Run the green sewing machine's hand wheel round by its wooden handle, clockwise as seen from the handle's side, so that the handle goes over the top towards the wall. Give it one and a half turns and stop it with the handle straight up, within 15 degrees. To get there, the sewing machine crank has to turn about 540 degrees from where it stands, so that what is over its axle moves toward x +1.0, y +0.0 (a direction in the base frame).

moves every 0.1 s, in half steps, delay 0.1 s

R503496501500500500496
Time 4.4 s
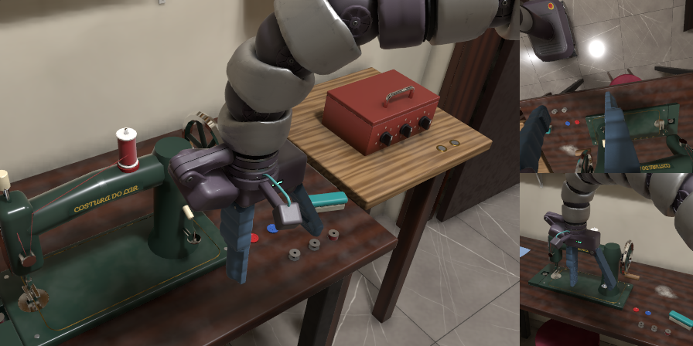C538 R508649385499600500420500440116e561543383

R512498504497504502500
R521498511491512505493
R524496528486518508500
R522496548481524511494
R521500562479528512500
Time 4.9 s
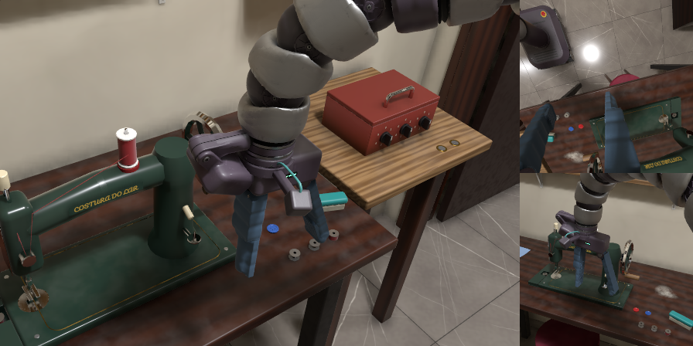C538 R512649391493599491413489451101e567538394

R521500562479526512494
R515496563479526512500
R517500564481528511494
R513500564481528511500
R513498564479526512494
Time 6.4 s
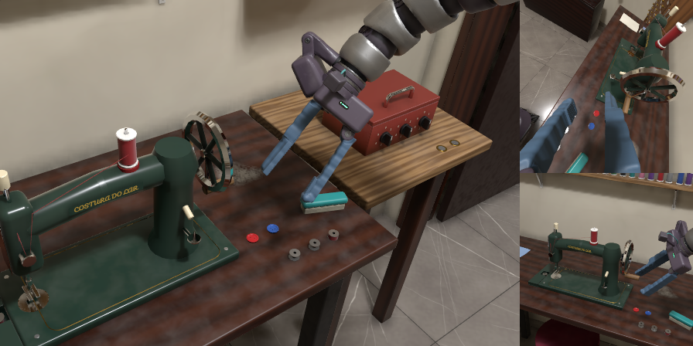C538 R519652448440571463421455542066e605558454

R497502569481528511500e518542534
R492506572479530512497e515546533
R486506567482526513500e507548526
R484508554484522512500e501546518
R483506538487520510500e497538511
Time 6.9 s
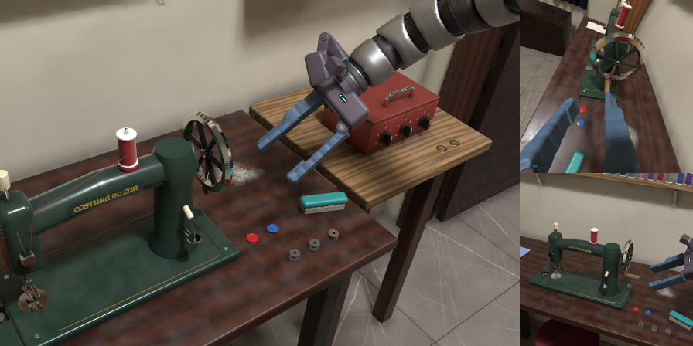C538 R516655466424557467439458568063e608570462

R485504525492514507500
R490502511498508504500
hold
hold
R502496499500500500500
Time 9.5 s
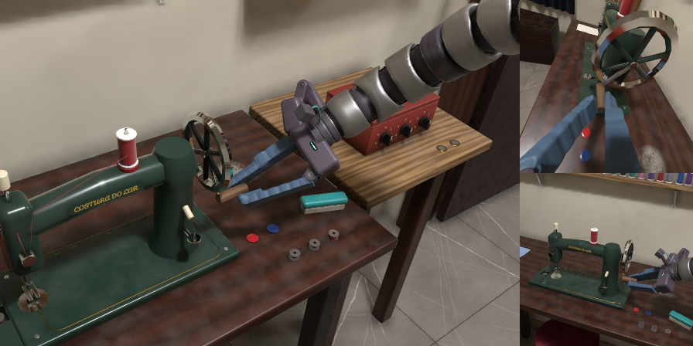C538 R505665447421554471445459573019e603575453

R520402467
R507398484
R494402501
R483404517
R472418531
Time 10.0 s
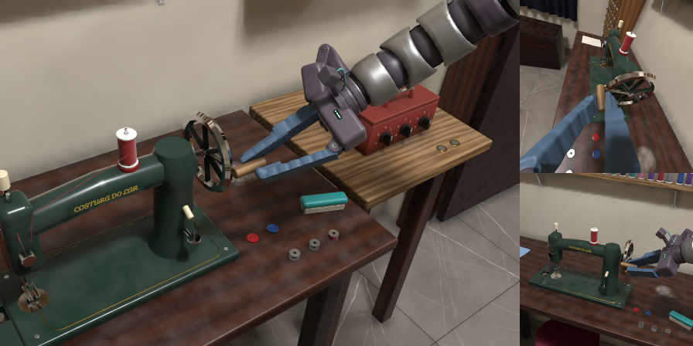C538 R509640442421554471445460573018e609553455

R463432548
R456444559
R451464567
R448484573
R450508572
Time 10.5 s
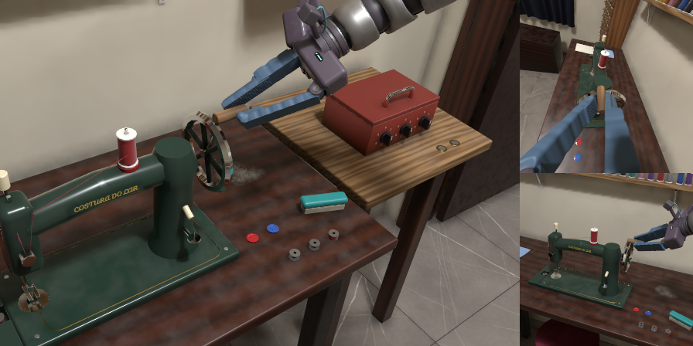C538 R497627457422554469444461573019e598551457

R454526567
R460544561
R466558553
R477574539
R486586527
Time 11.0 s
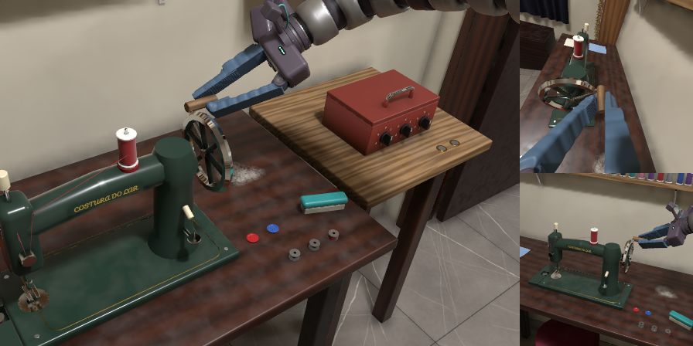C538 R485639472422554469444461573019e587575462

R499592510
R510592497
R524584478
R534574463
R546556449
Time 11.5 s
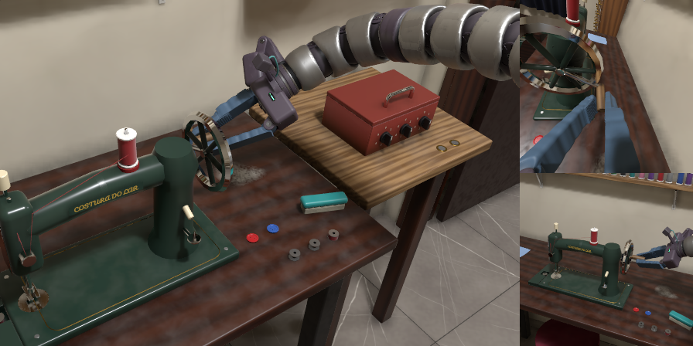C538 R486663471421552469445460573019e586592460

R554540438
R558518430501502497500
R559496427
R555476428
R549458433
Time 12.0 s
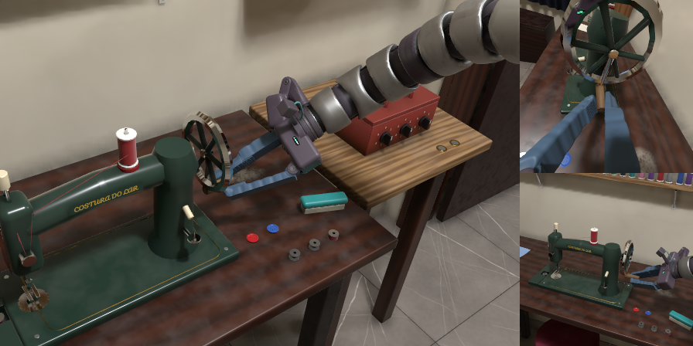C538 R499670454420553471446459573019e595581455

R543438439
R535420449
R522408466497498502500
R511400479
R497400499
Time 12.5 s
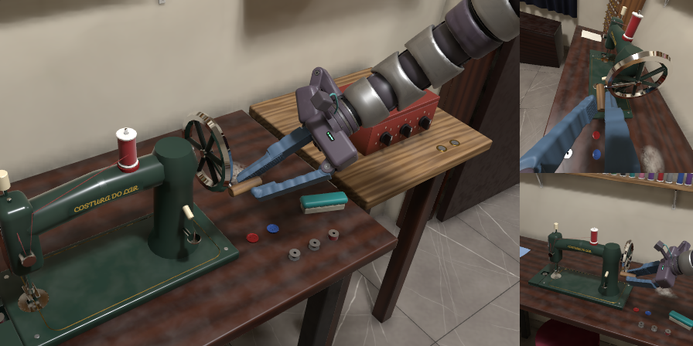C538 R509653441421554470445460573018e608562455

R487400513
R475412532
R467428543
R464446549
R464460549
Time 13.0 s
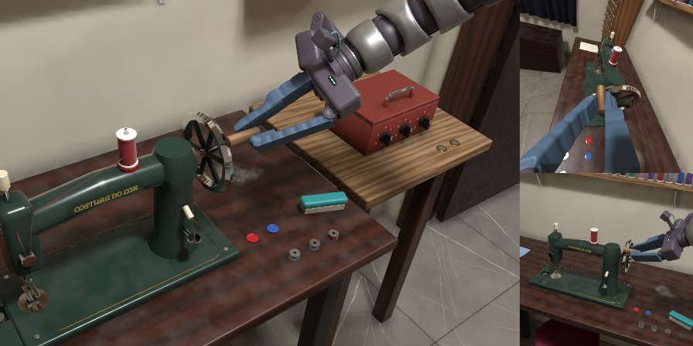C538 R504631448421554470445461574019e604547455

R469478542
R477488532
R488492519
R491494512
R497496507
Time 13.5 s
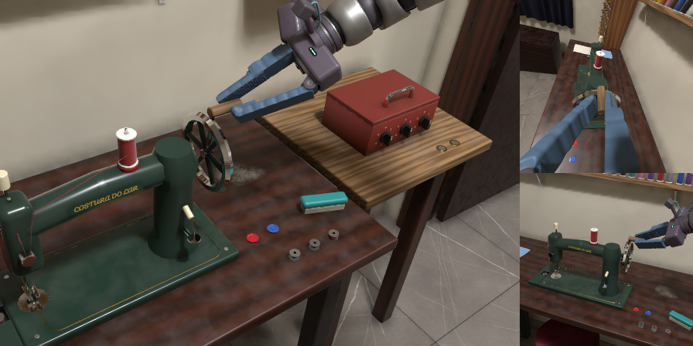C538 R497627457421553469445461574019e600549457

hold
hold
R502498499503502501514
hold
R502498499500500500500
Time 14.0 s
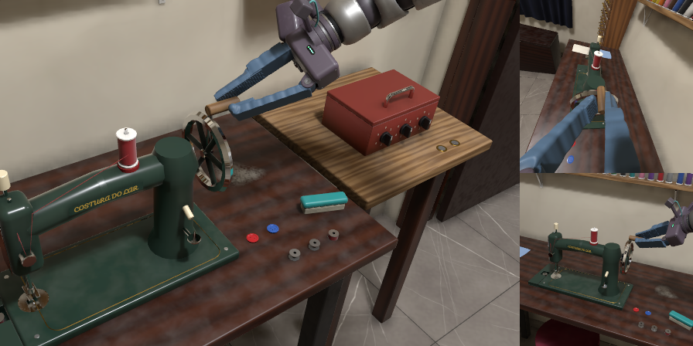C538 R497627458421553470445460573027e600549457

R502496499500500500500
R507492503500500500526
R514484508
R531474516500500500540
R554458524
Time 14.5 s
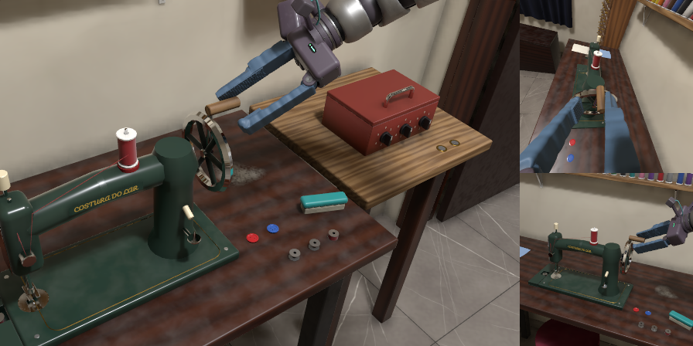C538 R499625459421553470445460573062e603547458

R569446529501500502530
R573442528
R567452523
R550462517
R528478509
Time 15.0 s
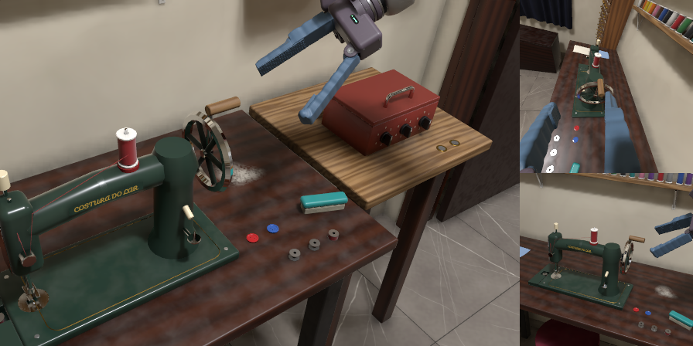C538 R516613466420553471446459574100e619536462

R513490502
hold
hold
hold
hold
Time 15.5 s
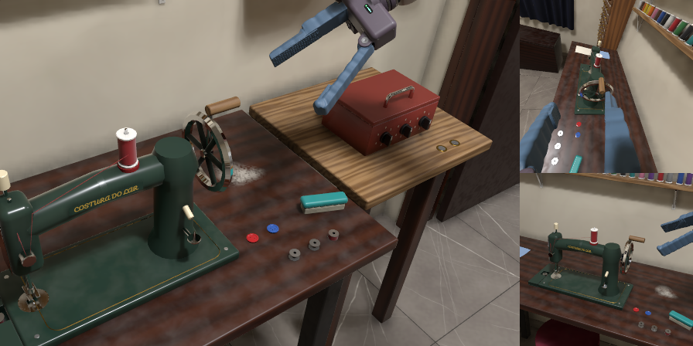C538 R518611467421553470445459573100e620535462

hold
R502494499
hold
hold
hold
hold
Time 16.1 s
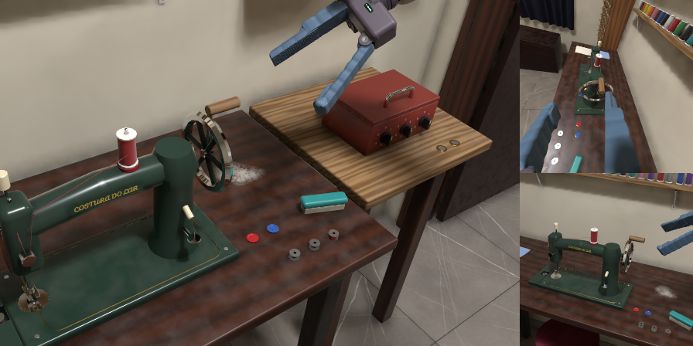C538 R518611467421553470445459573100e620535462

hold
hold
hold
hold
hold
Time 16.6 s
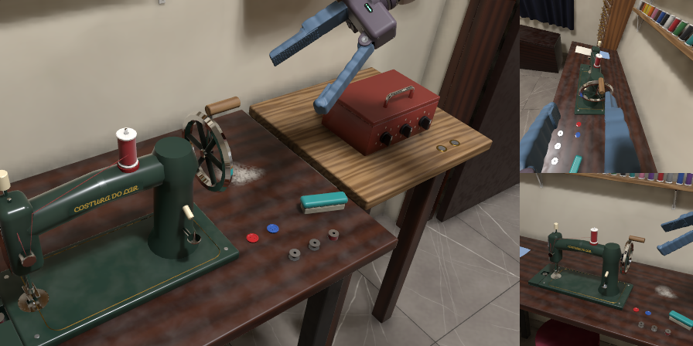C538 R518611467421553470445459573100e620535462

done
